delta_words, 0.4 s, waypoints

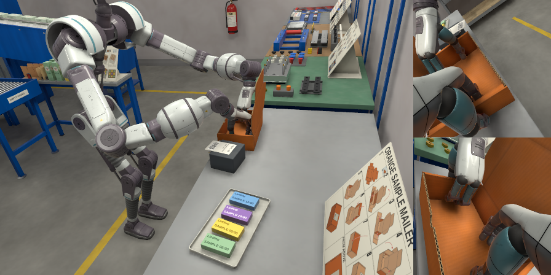R 85 729 1215, 1 100 0, 90 -1 43, 56, tips 21 19 154, 30 96 154, 6 96 155. L 123 735 1397, 6 98 18, 31 -19 93, 4, tips 23 -48 152, 30 -72 153, 6 -73 151. Base. Camera 1565, -5 51 86, 99 10 0

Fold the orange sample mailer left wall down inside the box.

R right 39 down 1 near 25 cw 1t500500500i500500500m500500500 L right 39 down 4 near 25 cw 1 close 4t502475490i499513495m500502499
